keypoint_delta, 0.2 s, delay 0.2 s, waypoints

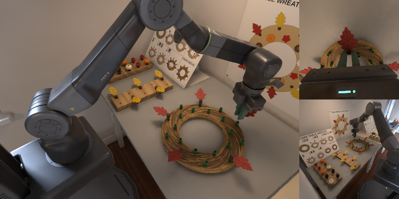R 329 523 474, -1 100 1, 18 1 -98, 13. Base. Camera 618, -2 67 74, 100 3 0

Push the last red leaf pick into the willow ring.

R500503500500500495499500504 B500500500
